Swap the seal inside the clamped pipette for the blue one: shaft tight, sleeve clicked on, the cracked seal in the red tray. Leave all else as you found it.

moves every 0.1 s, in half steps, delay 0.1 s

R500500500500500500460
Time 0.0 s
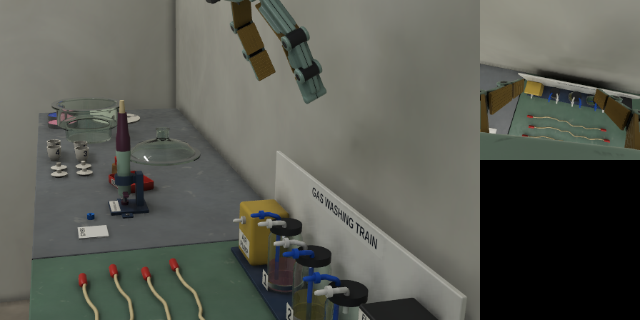C516 R519539500542589516534501406176e422366463

R496504502499498501460
R487512505497494503460
R474526514496488507460
R457538523492480512460
R443546532491472516460
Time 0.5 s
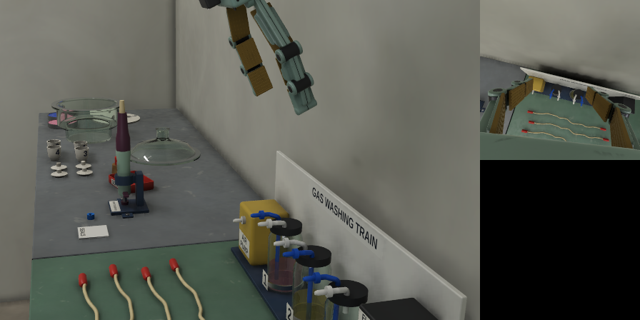C516 R515543501537591516540500408133e423366464

R434550539492470517460
R431548542495468520460
R428544545498466520460
R428540548501466520473
R428538551502466518500
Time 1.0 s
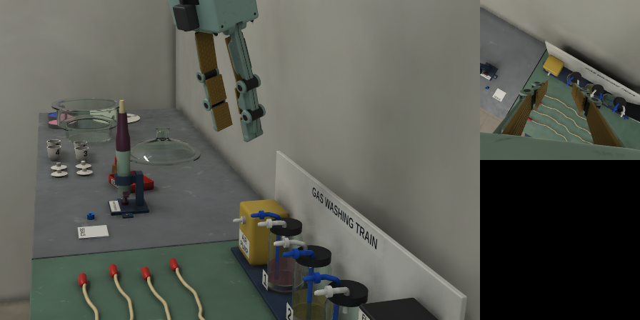C516 R497556512518597518564502424061e429370472

R429534554506464517500
R429532557509464517500
R430526558512464517500
R430524561513466515500
R433520563516466512500
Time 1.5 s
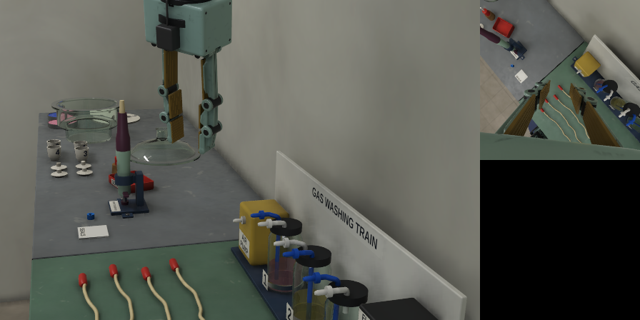C516 R478565527499597525585515449056e435375481

R435516565519466512500
R439514566520466511500
R442510569523468508500
R443508570524468506500
R448506571527470503500
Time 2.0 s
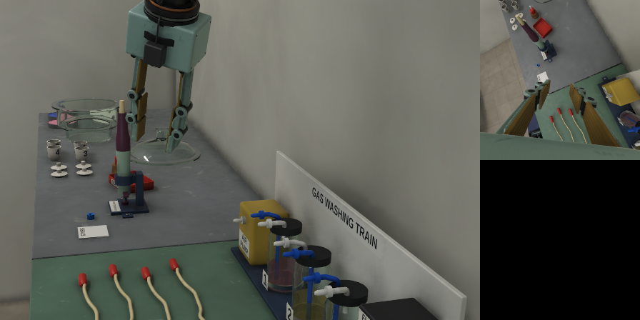C516 R460569545483592536594526480056e439381490

R452504573528472502500
R455502573530472500500
R462500574531474496500
R466500572532476494500
R469498572532478492500
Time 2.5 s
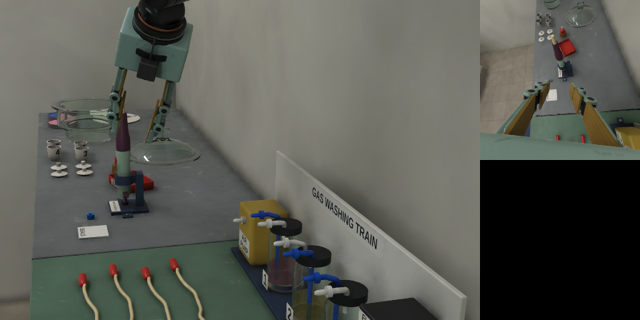C516 R448570564473582550596524511056e443387500

R477498572532480489500
R482498570531480485500
R488498566530482482500
R492500553526488486500
R497498535519494491500
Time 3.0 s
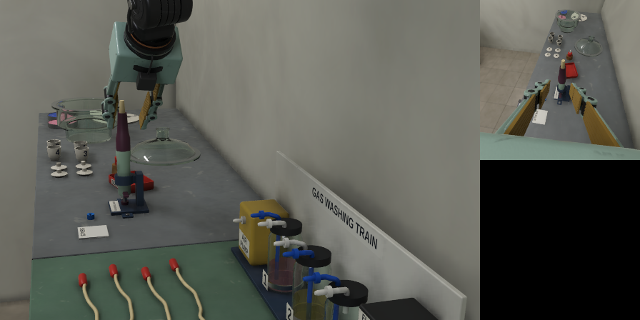C516 R442570582472572564594506534056e445394510

R499498518511496494500
hold
hold
R501500501503502500500
hold
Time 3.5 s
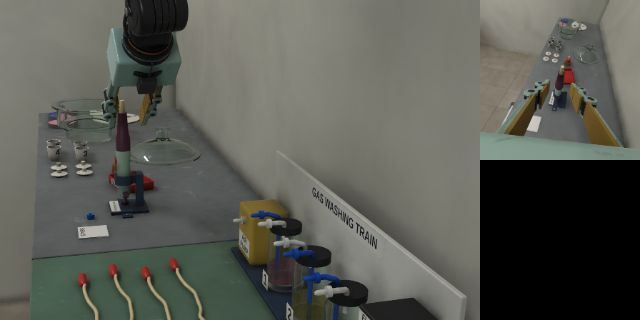C516 R442570586473568568593500537056e446397513

hold
hold
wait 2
R496508507
R492520517
R487540534
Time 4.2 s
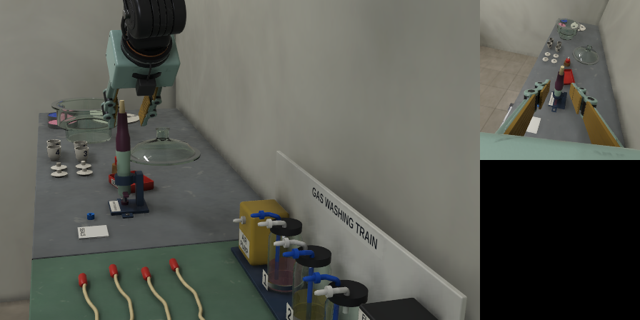C516 R441572588474568569593500536056e447399515

R482552543
R482552543
R483544536
R490530526
R494520519
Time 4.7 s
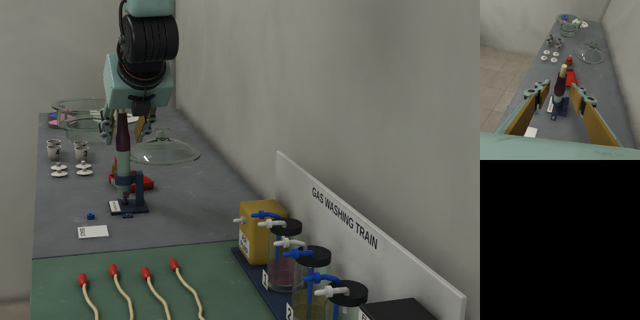C516 R437584597473568568593500536056e449408527

hold
R499502501
R500500500500500500500
R500500500
hold
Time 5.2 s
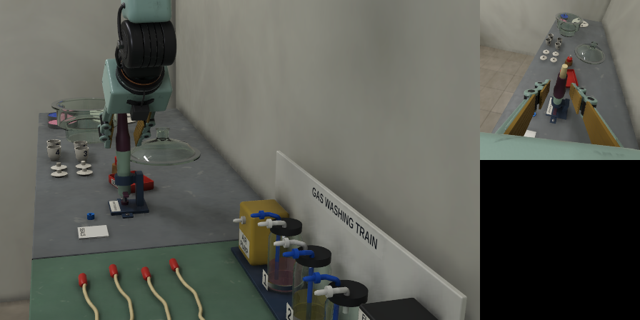C516 R437585599473568568593500536056e449411530

R499500499500500500460
R500500500500500500460
R500500500500500500460
R500500500500500500460
R500500500500500500461
hold
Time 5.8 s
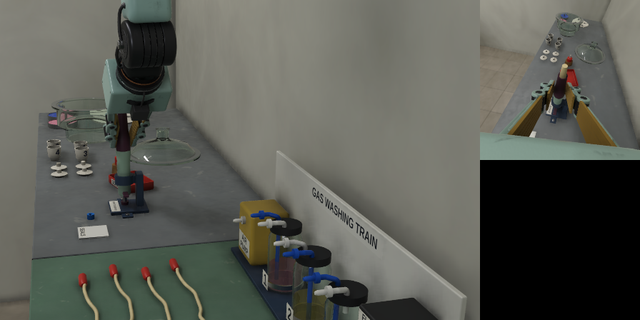C516 R437585599473568568593500536031e449411530

hold
hold
R500492500
R500482500
R500472500
R499468499
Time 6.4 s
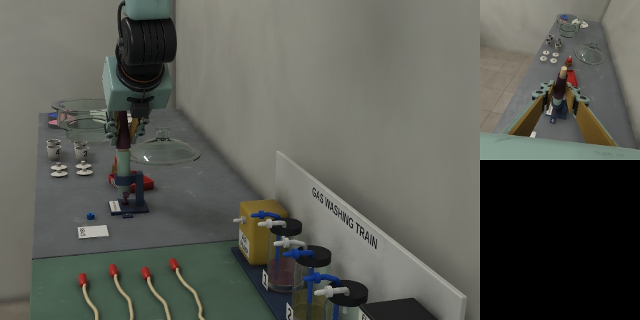C516 R437583599473568569593500536030e448410529

R500456500
R500434500
R500412500
R501404501
R504410501
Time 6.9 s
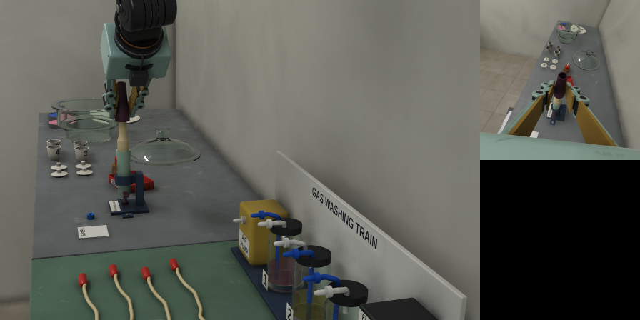C516 R437566599474568568593500536030e439396520

R510428504
R527458512501502501500
R547486519501504501500
R562528527501506501500
R565562527503508500500
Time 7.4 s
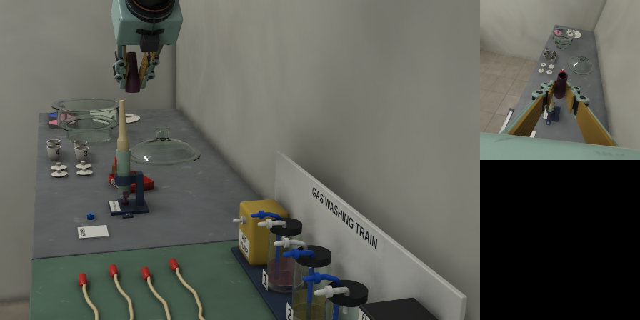C516 R444553602474569568594501535030e431386511

R559584525504512498500
R550592519501514499500
R543598515500514497500
R537602513500514497500
R533602511500514497500
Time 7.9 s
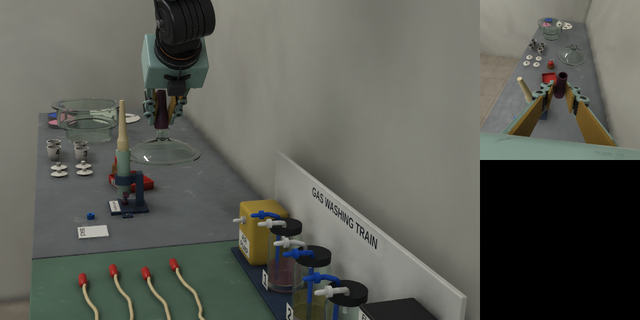C516 R458577607479568571596501527030e448404522

R530604512500514497500
R526606510498514496500
R523604508498512496500
R519598506500510497500
R516590506499510499500
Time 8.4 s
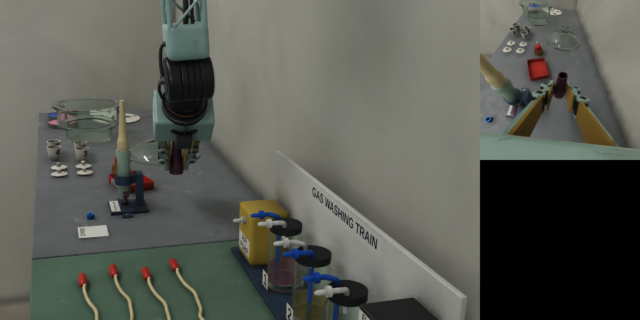C516 R466604610487568572599501517030e462428535

R509568502
R503542500500504497500
R499520499
R499508499499502499500
R500500500
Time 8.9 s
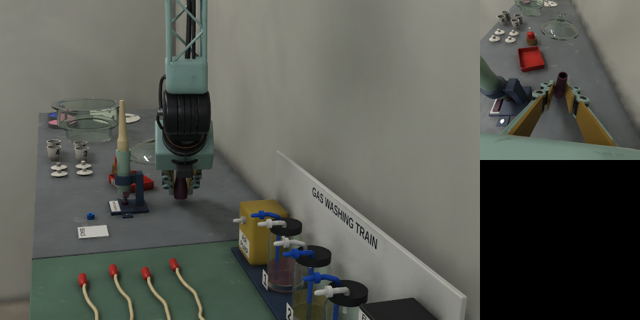C516 R467617611490567573599500513030e467443541

hold
R500500500
hold
R500504500
R500512500
R500516500
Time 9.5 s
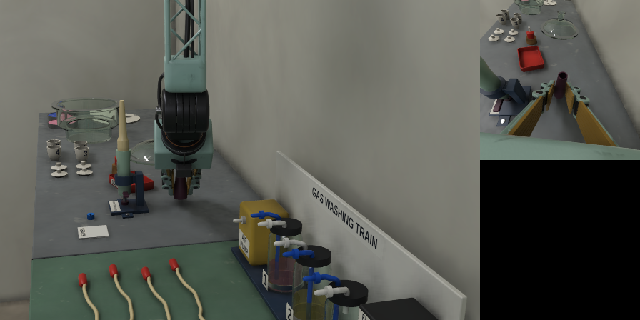C516 R467617611491568573599500513030e466442541

R500516500
R500512500
hold
hold
R500502500
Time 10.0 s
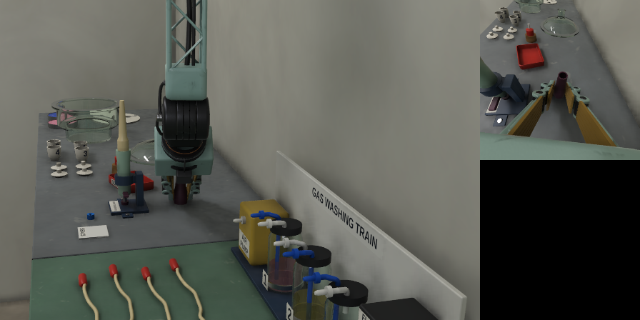C516 R467620611491568573599500513031e468445542

hold
R500502500500500500525
hold
hold
hold
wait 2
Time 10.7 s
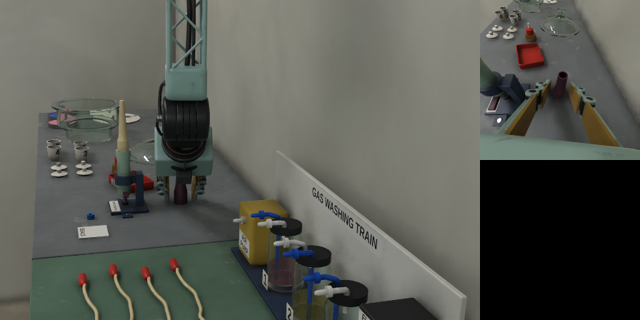C516 R467621611491568573599500513056e468446542

hold
hold
R501490493497500500500
R501474487494502500500
R499448477490504502500
R496430475485506502500
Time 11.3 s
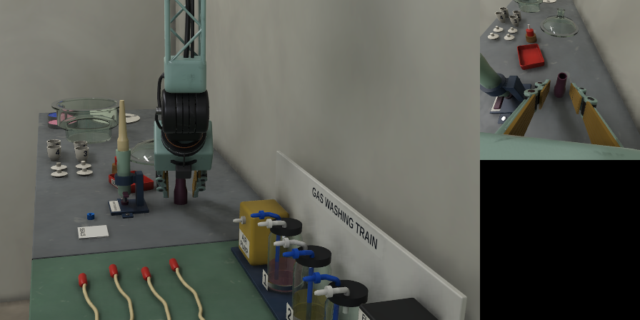C516 R467617609491570571599501512056e467442541

R491416478477510501500
R485412486475510501500
R479416494473510502500
R480422501473510502500
R479434508475510501500
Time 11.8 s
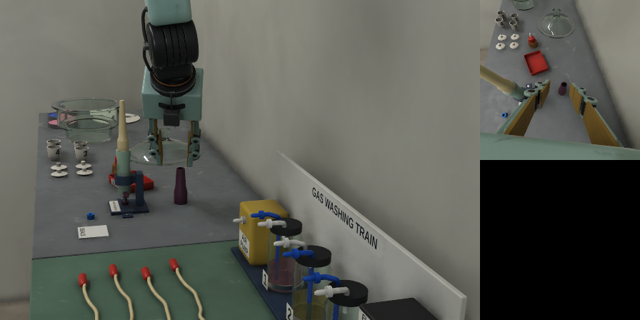C516 R464595604496582557600504502056e449414534

R481448509479508499500
R483458509483506501500
R486462509486506501489
R488468508486506501500
R486474509489504500500
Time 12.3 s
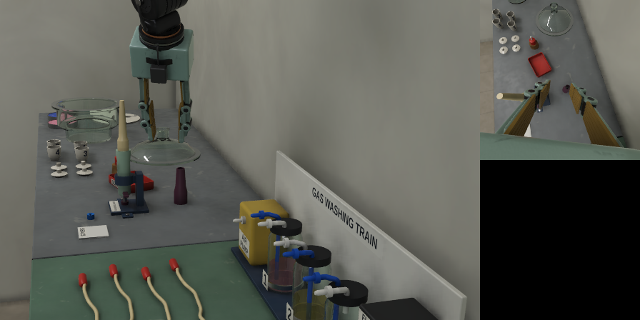C516 R460582607499590543600504494054e431399531

R489476509490504502500
R489478506490504502500
R486478506490504502500
R486478506492504500500
R486476506489504500500
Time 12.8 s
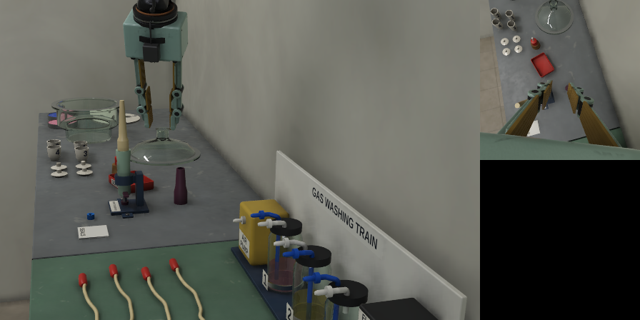C516 R456575609499594535599504490045e424394530

R485474508489504500500
R483472509489506500500
R480470506487506502500
R473464508485506502500
R469460510483508501500
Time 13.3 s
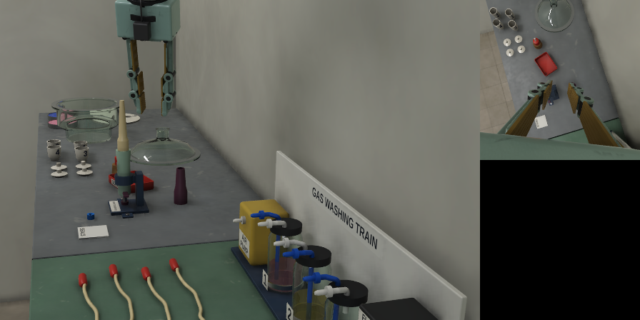C516 R451567611500597525599504485045e416391530

R459458500480508501500
R450462486479508502500
R451488468480508501500
R454516447480508501500
R467542448485508502500
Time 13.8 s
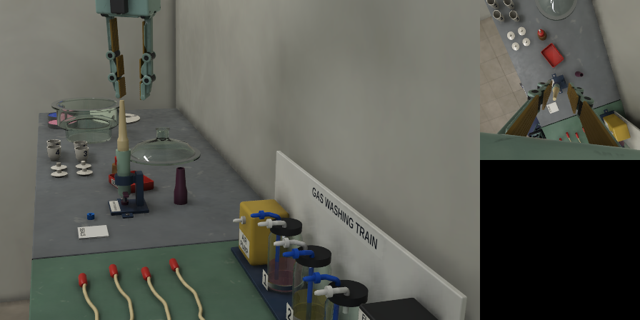C516 R440560607501600508597501477045e406387530

R482558467489506503500
R492572485492502503500
R498582496
R499576499
R500560500
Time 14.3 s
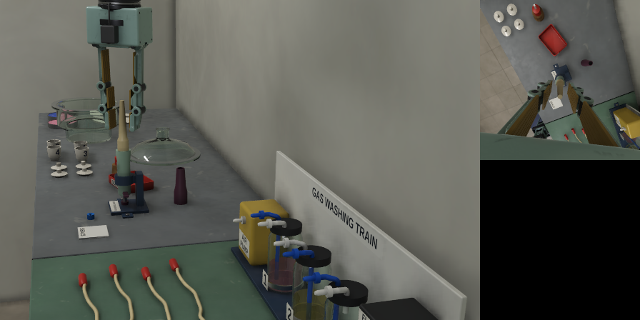C516 R436578600500600500597500474045e408394539

R500542500
R500528500
R499514499
hold
hold
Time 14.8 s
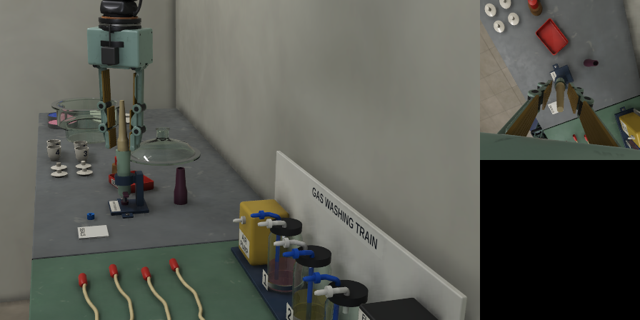C516 R436587600500600500597500474045e411401545

R500500500500500500460
R500500500500500500460
R500500500500500500460
R500500500500500500460
R500500500500500500470
hold
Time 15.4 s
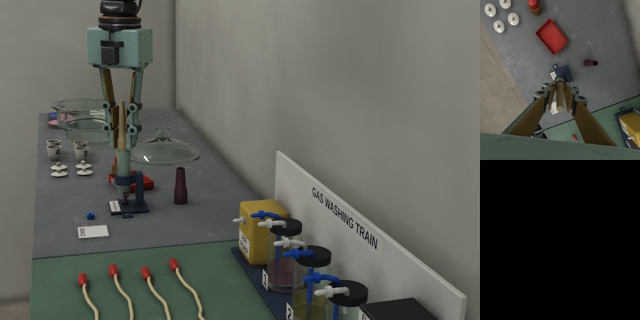C516 R436586600500600500597500474024e411401545

hold
hold
R500500500500482500500
R500500500500460500500
R500500500500438500500
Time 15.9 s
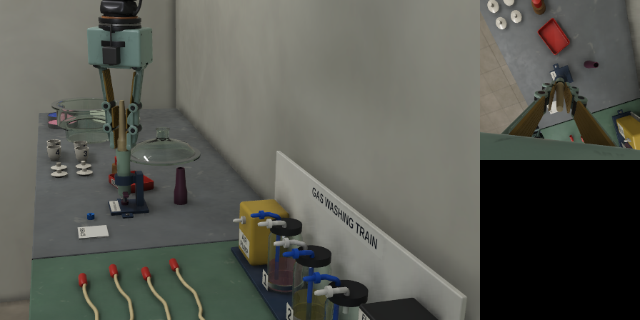C516 R436586600500600500599500483024e411401545

R500500500500424500500
R500500500500418500500
R500500500500418500500
R500500500500420500500
R500500500500418500500
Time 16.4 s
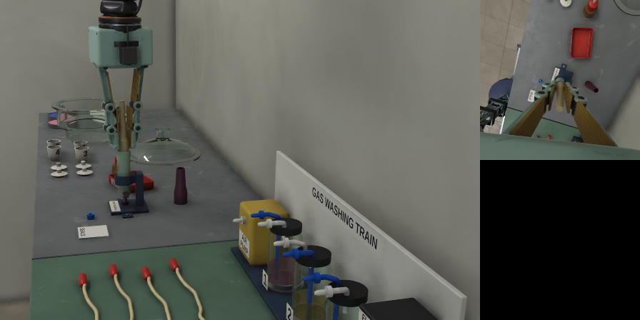C516 R436586600500600500585500553024e411401545

R500500500500418500500
R500500500500418500500
R500500500500418500500
R499500499500418500500
R499500499500418500500
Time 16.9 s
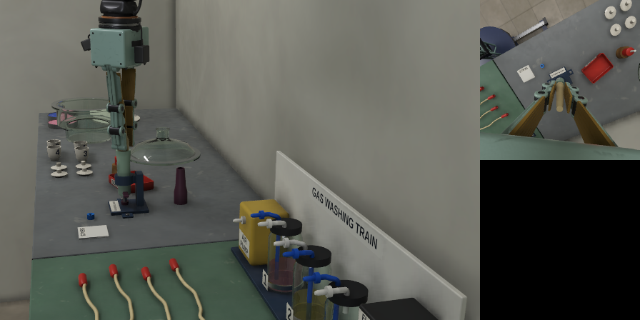C516 R436586600500600500516500599024e411401545

R499500499500418500500
R500500500500418500500
R499500499500418500500
R499500499500418500500
R499500499500418500500
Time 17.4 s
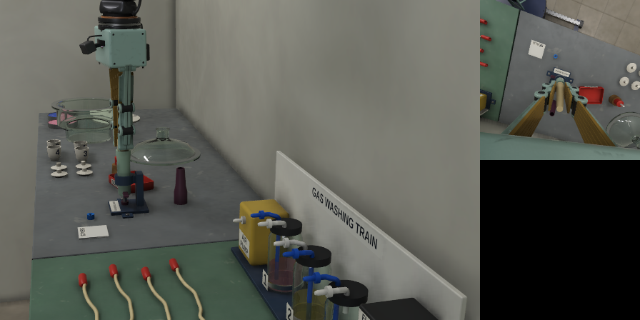C516 R436586600500600500448500585024e410400545

R499500499500418500500
R500500500500418500500
R500500500500420500500
R500500500500420500500
R500500500500418500500
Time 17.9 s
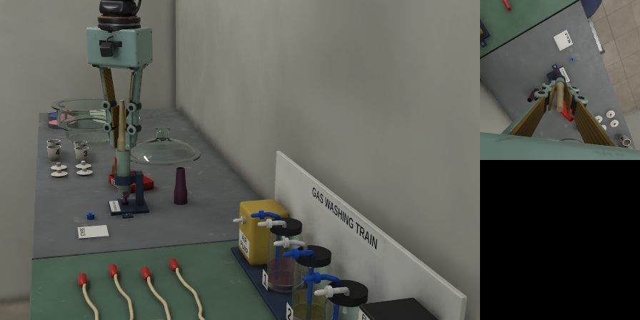C516 R436586600500600500401500517024e410400545

R500500500500418500500
R500500500500418500500
R500500500500418500500
R500500500500418500500
R500500500500418500500
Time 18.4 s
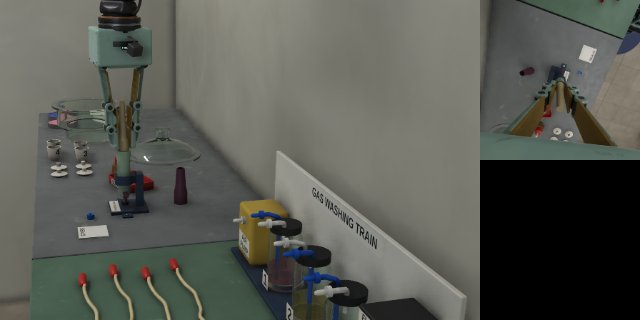C516 R436586600500600500414500449024e411400545

R500500500499418499500
R500500500500418500500
R500500500500418500500
R500500500500428500500
R500500500500444500510
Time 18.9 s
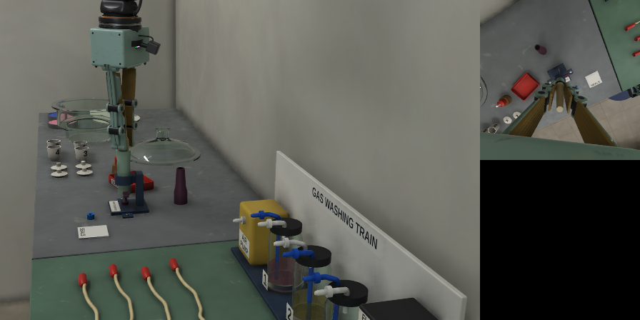C516 R436586600500600500474500403024e411400545

R500500500500466500500
hold
R500500500500498500500
hold
R500500500500512500500
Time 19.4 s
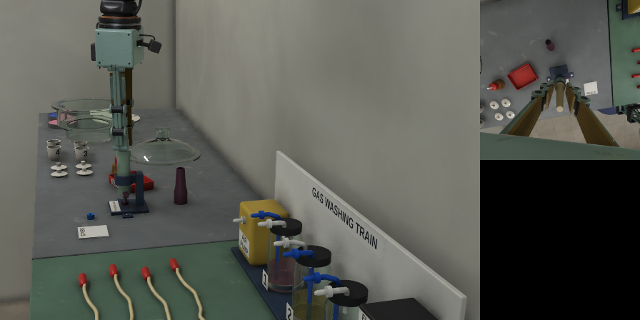C516 R436586600500600500495500400034e411400545

R500498500500528500500
R500500500500550500500
R500500500500568500500
R500500500500578500500
R500500500500580500500
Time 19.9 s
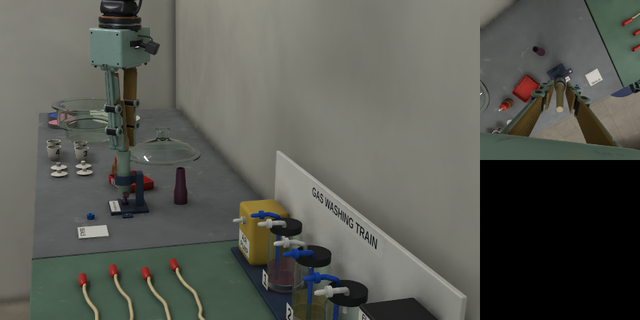C516 R436586600500600500454500411034e411400545

R500500500500580500500
R500500500500580500500
R500500500500580500500
R500500500500580500500
R499500499500580500500
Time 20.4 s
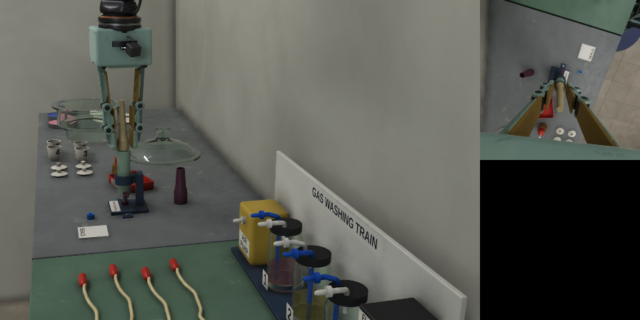C516 R436586600500600501405500468034e411400545

R499500499500580500500
R500500500499580501500
R500500500499580501500
R500500500500580500500
R500500500500580500500
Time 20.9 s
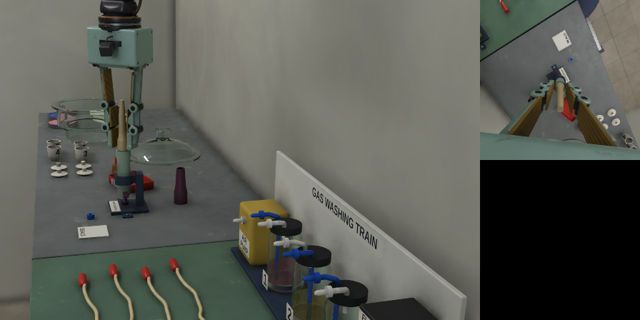C516 R436586600500600500409500542034e411400545

R500500500500580500500
R501500501500580500500
R499500501500580500500
R500500500500580500500
R500500500500580500500
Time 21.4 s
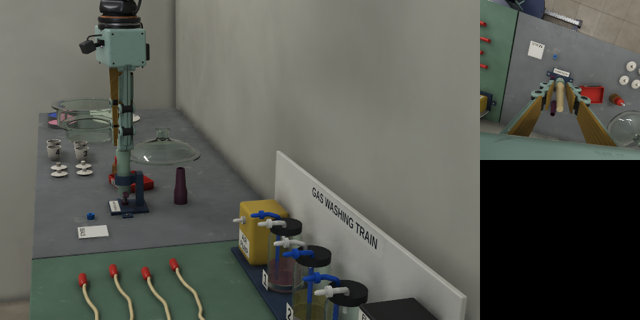C516 R436586600500600500464500593034e410400545

R500500500500580500500
R500500500500578500500
R500500500500568500500
R500500500500554500500
R500500500500534500500
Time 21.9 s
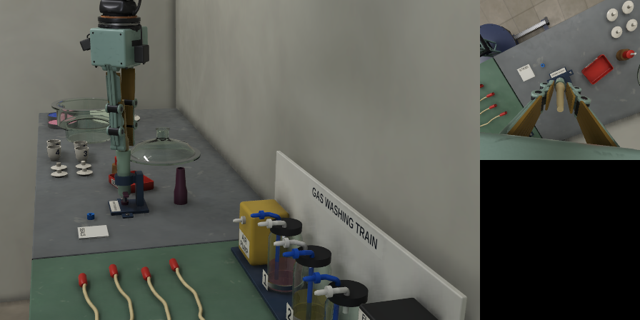C516 R436586600500600500532500595034e410400545

R500500500500514500500
hold
R500500500500498500466
hold
hold
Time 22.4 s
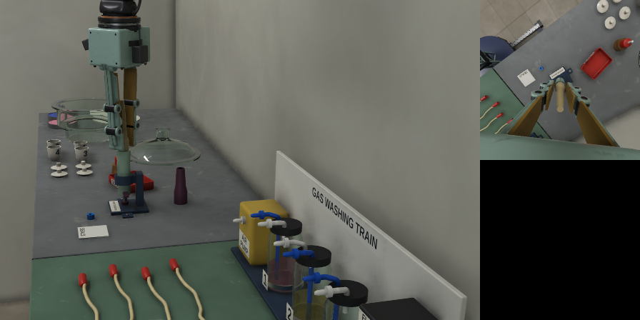C516 R436586600500600500542500591034e410400545

hold
hold
hold
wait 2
R500500500500482500500
R500500500500462500500
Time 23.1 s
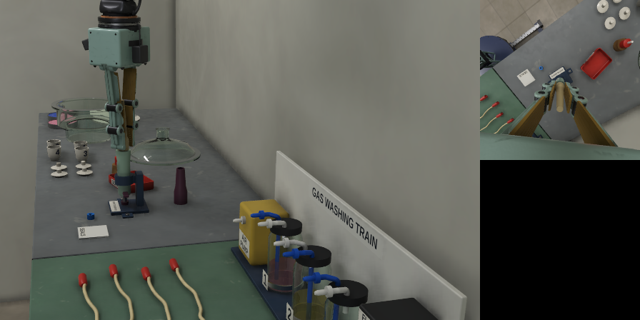C516 R436586600500600500542500591023e410400545

R500500500500442500500
R500500500500428500500
R500500500500420500500
R500500500500420500500
R500500500500420500500
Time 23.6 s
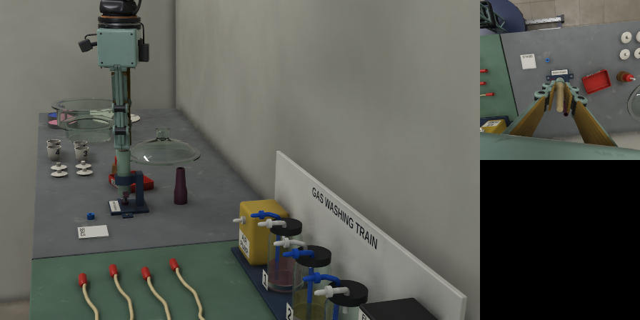C516 R436586600500600500486500599023e410400545

R500500500500418500500
R500500500500418500500
R500500500500420500500
R500500500500420500500
R500500500500420500500
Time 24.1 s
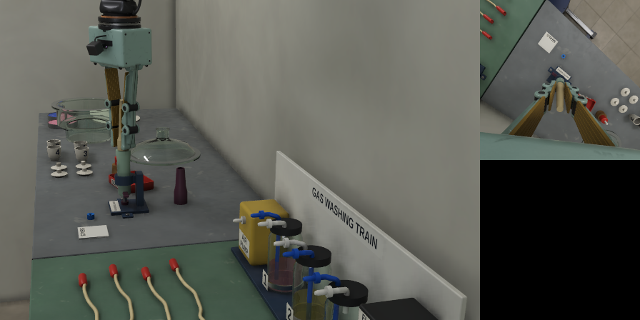C516 R436586600500600500421500562023e410400545

R500500500500418500500
R500500500500418500500
R500500500500420500500
R500500500500420500500
R500500500500420500500
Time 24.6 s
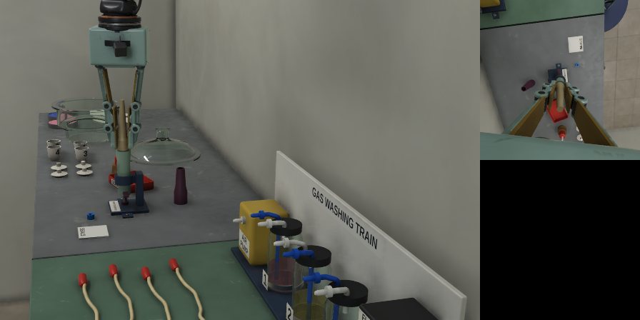C516 R436586600500600500401500489023e410400545

R500500500500420500500
R500500500500418500500
R500500500500418500500
R500500500500420500500
R500500500500420500500
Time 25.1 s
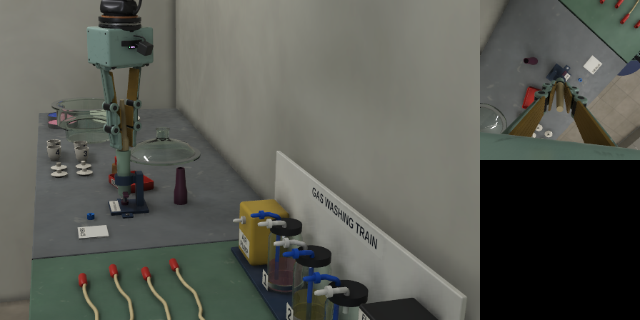C516 R436586600500600500436500423023e410400545

R500500500500420500500
R500500500500418500500
R500500500500418500500
R500500500500420500500
R500500500500420500500
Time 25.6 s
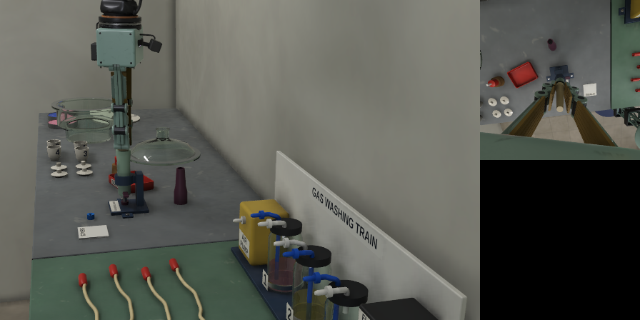C516 R436586600500600500508500400023e411400545

R500500500500420500500
R500500500500420500500
R500500500500430500500
R500500500500446500510
R500500500500468500500
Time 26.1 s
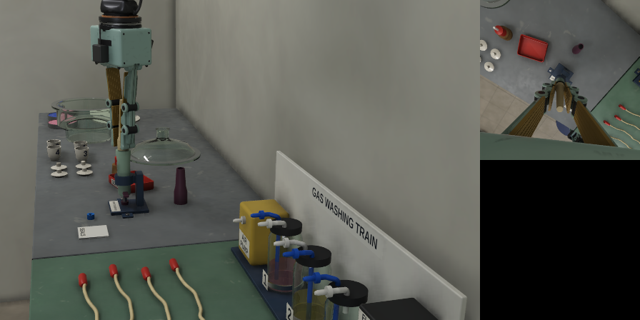C516 R436586600500600500573500431023e410400545

hold
hold
hold
R500500500500512500500
R500500500500530500500
